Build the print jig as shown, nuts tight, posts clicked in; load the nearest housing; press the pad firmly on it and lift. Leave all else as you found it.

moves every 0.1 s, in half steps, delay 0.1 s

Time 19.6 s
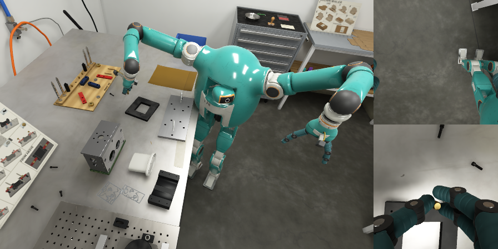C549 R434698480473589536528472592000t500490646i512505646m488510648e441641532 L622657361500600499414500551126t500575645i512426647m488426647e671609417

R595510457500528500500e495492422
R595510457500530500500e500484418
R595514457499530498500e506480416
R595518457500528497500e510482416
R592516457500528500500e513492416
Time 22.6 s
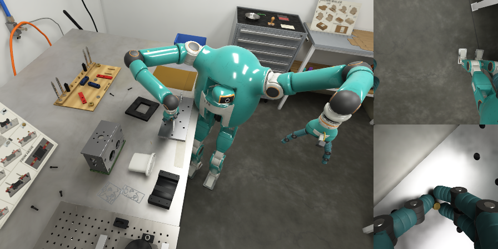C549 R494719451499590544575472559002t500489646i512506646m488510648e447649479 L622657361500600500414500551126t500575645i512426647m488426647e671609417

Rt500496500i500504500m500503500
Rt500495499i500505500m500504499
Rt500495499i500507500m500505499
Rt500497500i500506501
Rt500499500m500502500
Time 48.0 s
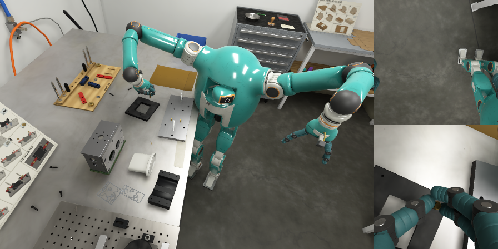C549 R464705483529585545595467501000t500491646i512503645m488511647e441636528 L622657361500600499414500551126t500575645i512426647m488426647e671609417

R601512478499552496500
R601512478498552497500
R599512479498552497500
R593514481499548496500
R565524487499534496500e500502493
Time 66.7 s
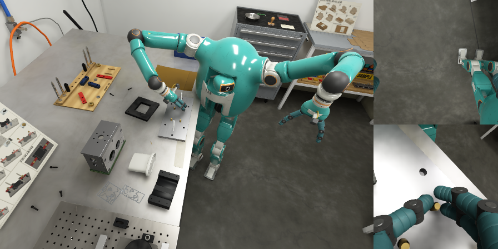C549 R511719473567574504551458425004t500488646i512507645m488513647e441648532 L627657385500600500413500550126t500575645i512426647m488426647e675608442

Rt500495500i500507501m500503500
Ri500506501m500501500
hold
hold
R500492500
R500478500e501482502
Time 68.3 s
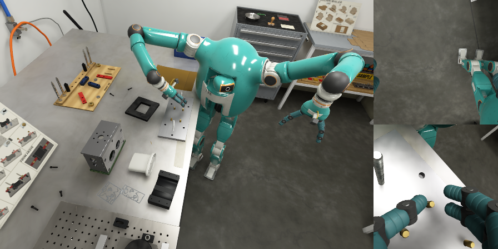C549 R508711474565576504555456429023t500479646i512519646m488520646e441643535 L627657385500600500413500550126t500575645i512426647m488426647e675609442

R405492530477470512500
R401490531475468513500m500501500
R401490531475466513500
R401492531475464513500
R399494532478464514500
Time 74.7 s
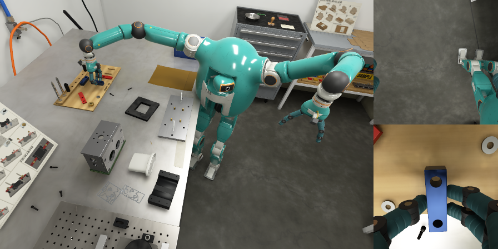C549 R379713514499600501509499600017t500484646i512518646m488518647e442646551 L627657385500600500413500550126t500575645i512426647m488426647e675609442

R590486456500436500500e513470538
R590488456500436500500e511476529
R590488456499436498500
R588488455500436497500
R591492455502436499500
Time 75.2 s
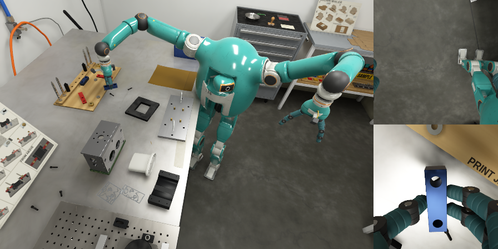C549 R403710501498600500451499587017t500484646i512518646m488518647e446638561 L627657385500600499413500550126t500575645i512426647m488426647e675608442

R589490452500436500500
R588490455499436498500
R588492455499436498500
R590492456502436499500
R588494455502436499500
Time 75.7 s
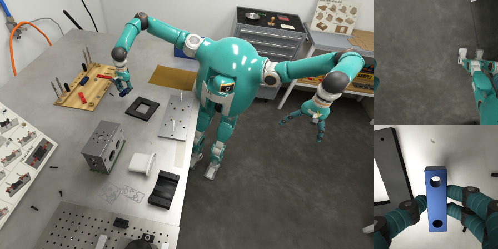C549 R428708489498600500410499543017t500484646i512518646m488518647e446637561 L627657385500600500413500550126t500575645i512426647m488426647e675608442

R588496455499436498500
R588494455499436498500e492500462
R590494456500436500500
R590496456500436500500
R588498455502436499500
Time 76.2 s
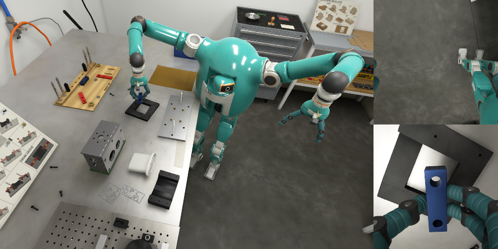C549 R452707476499600499402498482017t500484646i512518647m488518647e443638551 L627657385500600500413500550126t500575645i512426647m488426647e675609442

R588498455502436499500
R588498455499436498500
R588498455499436498500e502508424
R588500455500436500500e507508415
R590502456500438500500e512508415
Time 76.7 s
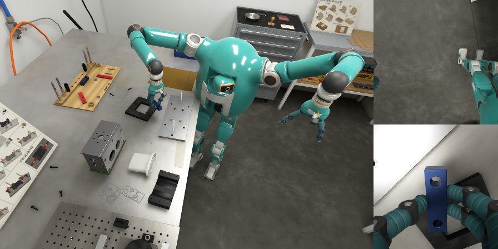C549 R476706463499600499430499429017t500484646i512518647m488518647e442641531 L627657385500600499413500550126t500575645i512426647m488426647e675609442

R590502456499436498500
R587502456499436498500
R582502457500440500500
R560516471500458500500
R529532486500480500500
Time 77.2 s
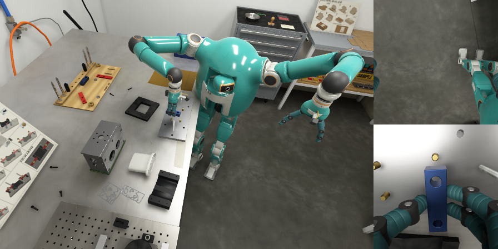C549 R500708451500600499481499402017t500484646i512518646m488518647e448645507 L627657385500600500413500550126t500575645i512426647m488426647e675609442

R508528497499494498500t500512495i500489496
hold
hold
hold
R500506500
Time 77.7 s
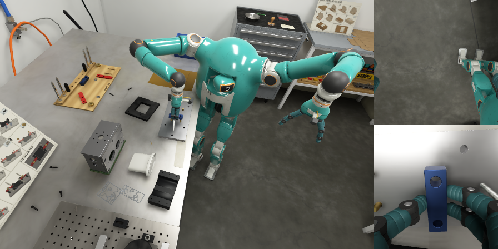C549 R502712450500600499486499401017t500484646i512518646m488518647e449648503 L627657385500600499413500550126t500575645i512426647m488426647e675609442

R501514502503500500500
R501516502
R500516500
R500516500
R500516500
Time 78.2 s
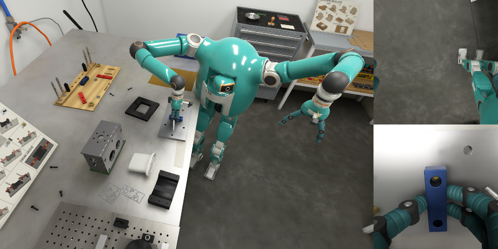C549 R502716450500600500486500401017t500484646i512518646m488518647e449650502 L627657385500600500413500550126t500575645i512426647m488426647e675609442

R500516500
R500514500
R500508500
hold
hold
R500502500t500506498i500495498m500494498
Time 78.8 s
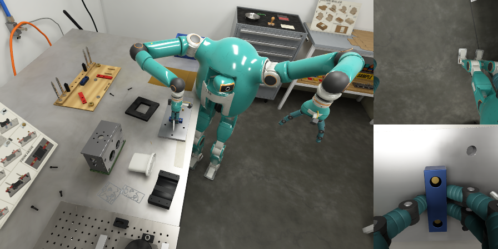C549 R502720450500600500486500401018t500483646i512518646m488518647e449652502 L627657385500600500413500550126t500575645i512426647m488426647e675609442

Rt500499500i500499500m500499500
Rt500499500i500502500m500502500
Rt500498500i500503500m500503500
Rt500497500i500504500m500504500
Rt500494500i500505500m500505500
Ri500502500m500502500
Rm500501500
hold
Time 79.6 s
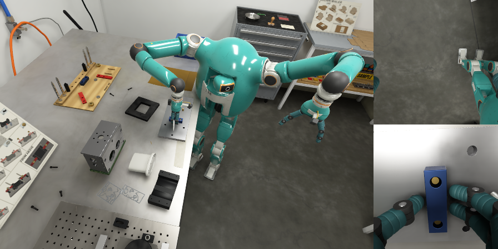C549 R502720450500600500486500401029t500477646i512523646m488523647e449652502 L627657385500600500413500550126t500575645i512426647m488426647e675609442

hold
R500492500
R500478500
R500468500
R500466500
R500472500
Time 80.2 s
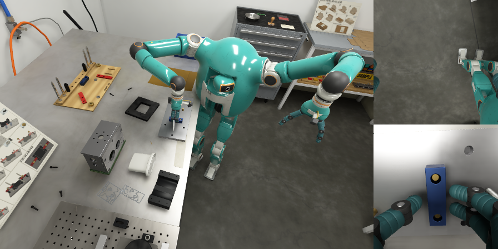C549 R502716450500600500486500401030t500476646i512523646m488523647e449650502 L627657385500600500413500550126t500575645i512426647m488426647e675609442

hold
hold
hold
R474496512498514501500t500498500i500502500m500502500e489488525 L500500500
R446494525497528502500e479482555
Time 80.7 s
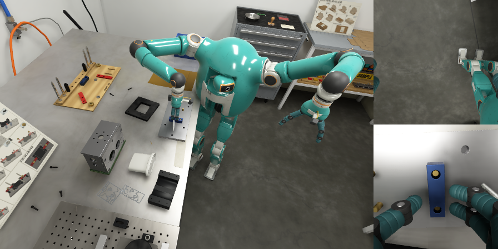C549 R502713450500600500486500401030t500476646i512523646m488523647e449649502 L627657385500600500413500550126t500575645i512426647m488426647e675609442

R422490535495540504500e472482580
R406490542495548504500e473482595
R400492546495550504500
R399488545496550505500
R400488543496550505500
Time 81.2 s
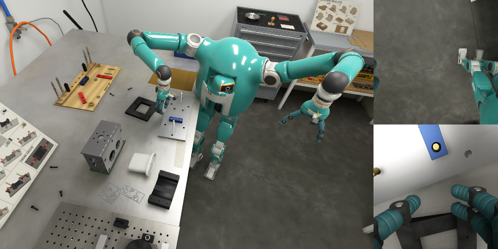C549 R480710460497600496450495413034t500474646i512525646m488525647e443644524 L627657385500600500413500550126t500575645i512426647m488426647e675609442

R402490545495550504500
R400492546492550503500
R399492545492550503500
R399494545492552503500
R400494543492552503500
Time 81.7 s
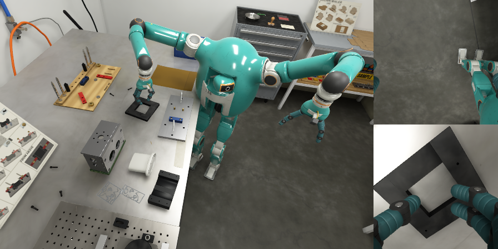C549 R453707473491599494416489447034t500474646i512525646m488525647e443639549 L627657385500600500413500550126t500575645i512426647m488426647e675609442

R400494543491550504500
R400494543490550503500
R400496546491550502500
R400496546490550503500
R399498545488550501500
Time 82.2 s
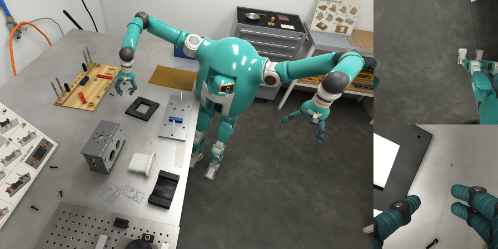C549 R425706486485599491401485494034t500474646i512525646m488525647e447636563 L627657385500600500413500550126t500575645i512426647m488426647e675609442

R399498545487550499500
R399498545488550501500
R400500543487548502500
R400500543487548502500
R399500545487550499500
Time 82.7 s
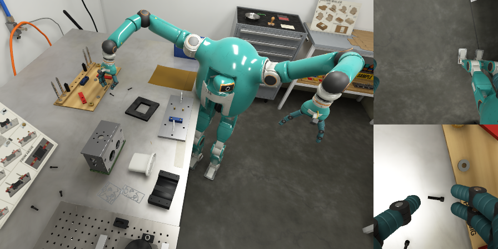C549 R397705498480597488410486541034t500474646i512525646m488525647e448636567 L627657385500600500413500550126t500575645i512426647m488426647e675609442

R399502545486550498500
R399502545484550499500e491510474
R399502545483548500500
R402500542483546500500
R417508539487540499500
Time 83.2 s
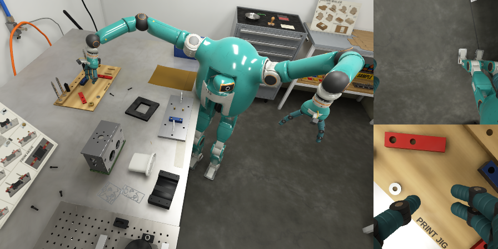C549 R369705511475595484438497579034t500474646i512525646m488525647e445639561 L627657385500600499413500550126t500575645i512426647m488426647e675608442

R431504528490534500500
R440502527492530499500
R451512521493524500500
R462530516496518501500e492550429
R475532511498510501500e497546435
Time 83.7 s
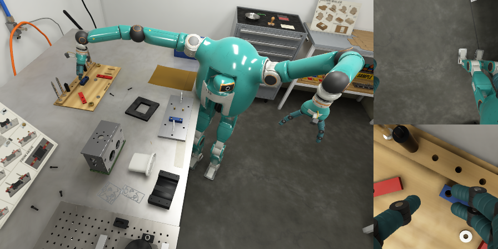C549 R351707519471594483465507594034t500474646i512525646m488525647e441650545 L627657385500600499413500550126t500575645i512426647m488426647e675608442

R491518504498504501500e498526464
R497498502e502504493
hold
hold
hold
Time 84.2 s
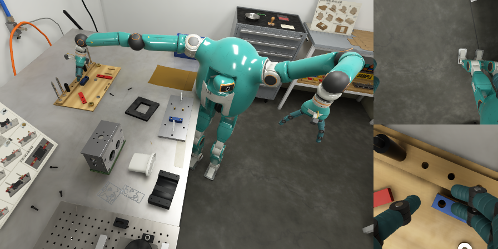C549 R348711521470594483470508595034t500474646i512525646m488525647e440656536 L627657385500600500413500550126t500575645i512426647m488426647e675608442

hold
R502506486
R507516472500500503500
R508522474
R505522489
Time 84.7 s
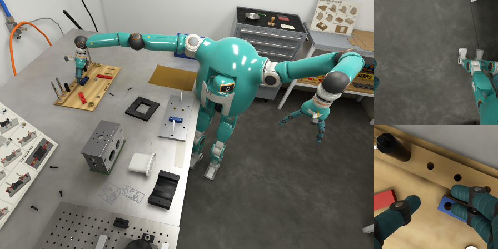C549 R349713517469594483470507595034t500474646i512525646m488525647e440655539 L627657385500600500413500550126t500575645i512426647m488426647e675609442

R502520493
R504514495
R512506493
R523504488
R528502484
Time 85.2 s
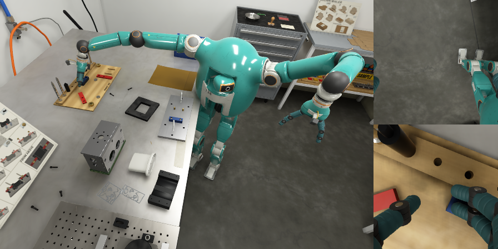C549 R350717515468593483470507595035t500474646i512525646m488526647e441654544 L627657385500600500413500550126t500575645i512426647m488426647e675609442

R530502483
R523502488
R512498493m500499500
R501484502
R497470510
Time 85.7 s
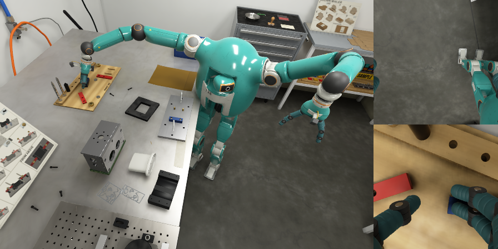C549 R357717512469593483470507595035t500474646i512525646m488526647e442649552 L627657385500600500413500550126t500575645i512426647m488426647e675609442

R489466523
R485472531
R489486523
hold
hold
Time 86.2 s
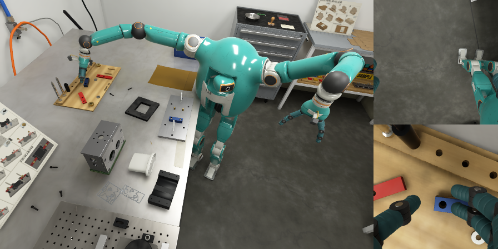C549 R354710517469593482470508595034t500474646i512525646m488525647e442647553 L627657385500600500413500550126t500575645i512426647m488426647e675609442

hold
R500498503495518496500
R502498506491538492500
R502498509489550488500
R502498509488558487500
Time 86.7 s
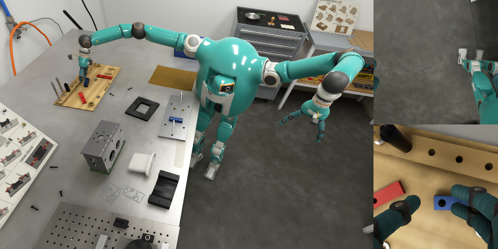C549 R355710518469594484488513598034t500474646i512525646m488525647e442647553 L627657385500600500413500550126t500575645i512426647m488426647e675609442

R502498509488562487500
R503498510488564487500
R501498512489564488500
R503500510489564488500
R502498509488564491500
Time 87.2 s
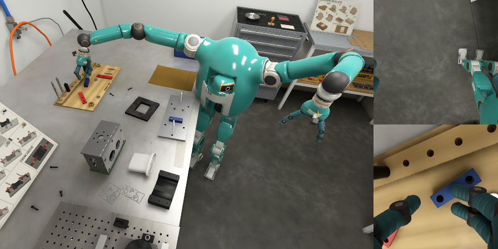C549 R355709521472596490547523586034t500474646i512525646m488525647e442647550 L627657385500600500413500550126t500575645i512426647m488426647e675609442

R500498510488566491500
R501498512488566491500
R503498510490564493500
R502498509490564493500
R502502509490560493500
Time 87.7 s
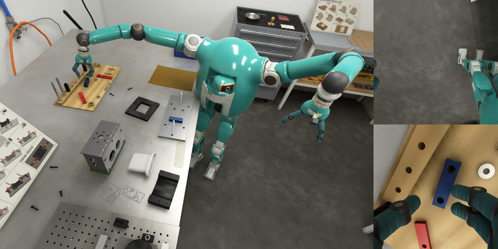C549 R356709524475597495588525540034t500474646i512525646m488525647e442647549 L627657385500600500413500550126t500575645i512426647m488426647e675609442

R502520506494542495500
R501534504498522497500e500508490
R500524503
hold
hold
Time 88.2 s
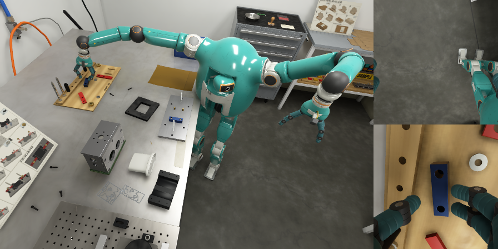C549 R356713525477597497596523513034t500474646i512525646m488525647e441649546 L627657385500600499413500550126t500575645i512426647m488426647e675609442

R500502500
hold
R502510499
R502522499
R500532500
R499534498
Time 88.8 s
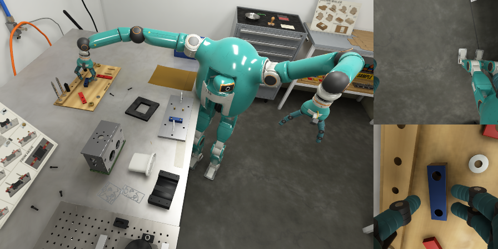C549 R356717525477597498596523514034t500474646i512525646m488525647e441650546 L627657385500600500413500550126t500575645i512426647m488426647e675609442

R500526500
R500512500
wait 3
Rm500501500
Rt500505499i500497500m500496500
Rt500506499i500496500
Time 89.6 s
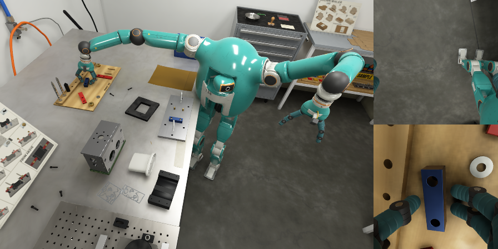C549 R356721525477597498596523514034t500474646i512525646m488524646e441653545 L627657385500600500413500550126t500575645i512426647m488426647e675609442

Ri500496500m500495500
Rt500505500i500496500m500495500
Rt500504500i500496500m500495500
Rt500499500i500496500m500495500
Ri500496500m500501500
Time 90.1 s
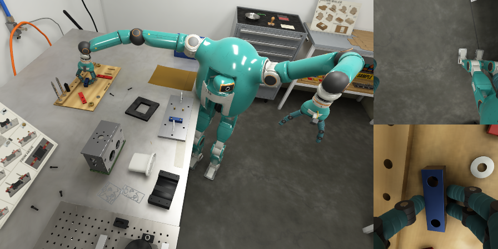C549 R356721525477597498596523514022t500480646i512519646m488518647e441653545 L627657385500600500413500550126t500575645i512426647m488426647e675609442

Ri500496500m500501500
Rt500502500i500499500m500498500
Rt500508498i500496498m500493498
Rt500512496i500493497m500490497
Rt500513495i500491496m500490496
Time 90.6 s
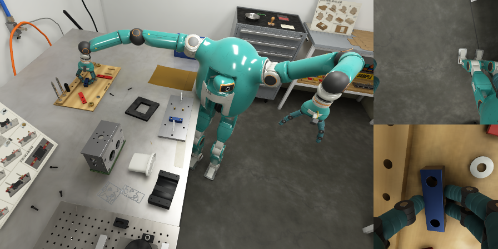C549 R356721525477597498596523514020t500480645i512517646m488517647e441653545 L627657385500600500413500550126t500575645i512426647m488426647e675609442

Ri500491497m500489497
Rm500489496
Ri500491497
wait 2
R500488500
R500476500
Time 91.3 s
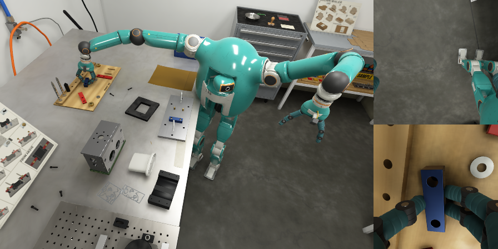C549 R356721525477597498596523514018t500481645i512516646m488516646e441653545 L627657385500600500413500550126t500575645i512426647m488426647e675609442

R500466500
R500460500
R500472500
hold
hold
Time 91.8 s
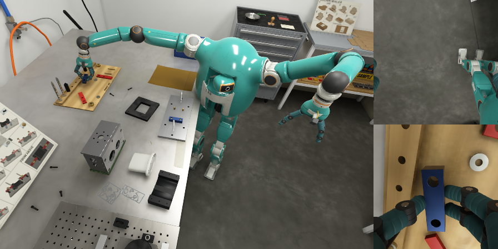C549 R356714525477597498596523514018t500481645i512516646m488516646e441649546 L627657385500600500413500550126t500575645i512426647m488426647e675609442

hold
R521496495502482499500
R545492487502464499500
R561488482500450500500
R571488478500440500500
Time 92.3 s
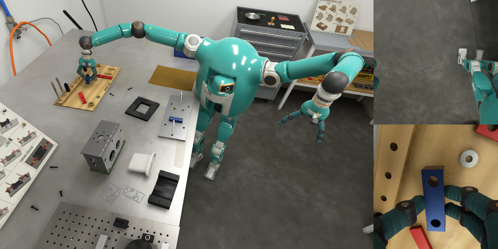C549 R362713523478597494592522531018t500481645i512516646m488516646e442645552 L626657385500600500413500550126t500575645i512426647m488426647e675609442

R575490477502436499500
R575490474500436497500
R574490475500436497500
R574490475500436497500
R575490474500436497500
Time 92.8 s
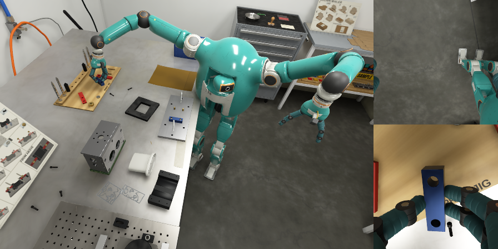C549 R382711516486598485558521578018t500481645i512516646m488516646e448637567 L627657385500600500413500550126t500575645i512426647m488426647e675609442

R574490475500436497500
R574492475502436499500
R575492474502436499500
R575492474502434499500
R575492474502434499500
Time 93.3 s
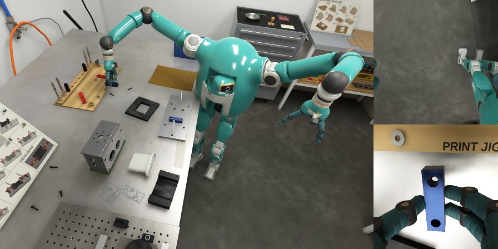C549 R403709509498598481503519598018t500481645i512516646m488516646e452633573 L627657385500600500413500550126t500575645i512426647m488426647e675609442

R574494475502436499500
R574494473502436499500
R574494473502436499500
R575494474500436500500
R577494473500434500500
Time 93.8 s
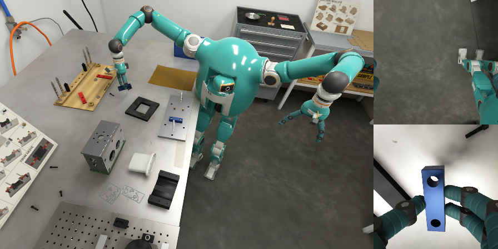C549 R424708501509599485445517582018t500481645i512516646m488516646e453632574 L627657385500600500413500550126t500575645i512426647m488426647e675609442

R575496474501436502500
R575496474501436502500
R576496472500434500500
R576496472502434499500
R577498473501436502500
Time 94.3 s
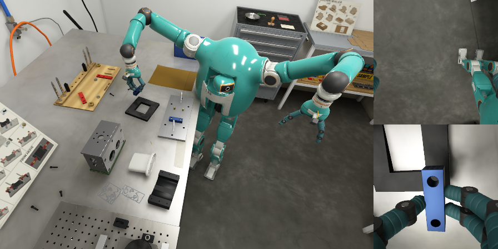C549 R445707494514599494407516534018t500481645i512516646m488516646e450633570 L627657385500600500413500550126t500575645i512426647m488426647e675609442

R577498473501436502500e485506459
R577498473500434500500e483504450
R576498472500434500500
R577498473500436500500
R580500474500436500500
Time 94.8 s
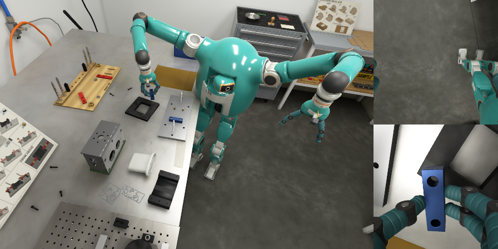C549 R466707486514599504405514473018t500481645i512516646m488516646e445636558 L627657385500600500413500550126t500575645i512426647m488426647e675609442

R580500474500434500500
R579500472500434500500
R579500472497434500500
R577502473497436500500e502508412
R578502475498436501500
